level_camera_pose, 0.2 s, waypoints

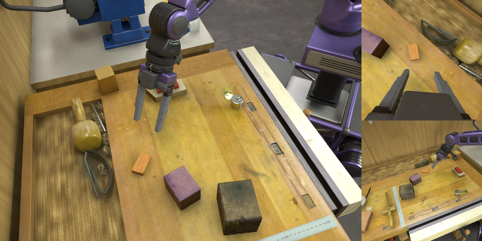R -109 572 466, -27 88 -39, -82 0 57, 56. Camera 649, -4 78 63, 100 5 0
R473643366473588461418500557056

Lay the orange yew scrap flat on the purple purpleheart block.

R471645359475583450411500546056
